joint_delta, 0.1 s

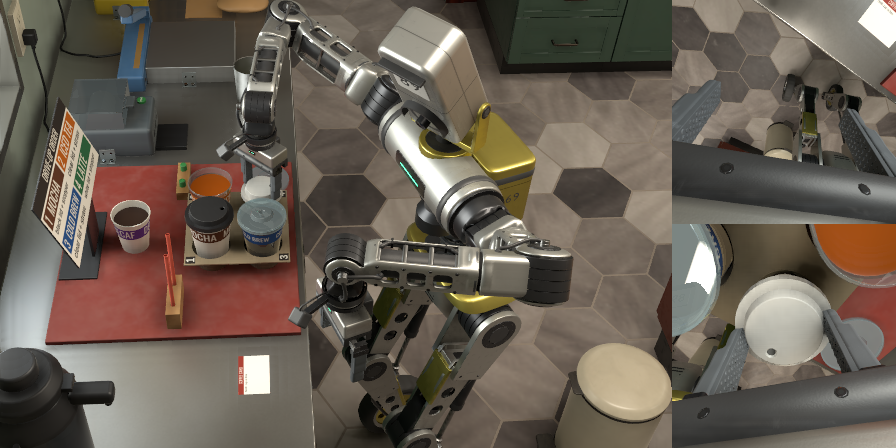R joints 120 65 -112 130 103 -86 36, 331 -238 123, 1 0 -100, 44 -90 0, 69. L joints -22 129 35 102 126 -89 31, 394 314 251, 0 0 -100, 0 -100 0, 110. Torso joints 434. Base. Camera 813 1167 1461, -30 -65 -70, -92 40 3

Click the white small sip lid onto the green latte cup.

R497503497503495503500515 L499501500500500500500500 B500500500
